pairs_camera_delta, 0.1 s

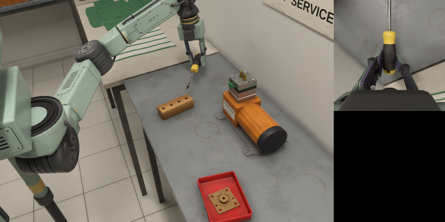R 115 -193 1113, 24 77 59, -92 -1 39, 32. Base. Camera 665, -11 -76 -64

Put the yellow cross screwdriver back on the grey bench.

position x=+8 y=+2 z=+19 rotation rx=+5.4 ry=+10.4 rz=+14.0 grip=-31 | base forward=+0 left=+0 turn_left=+0.0
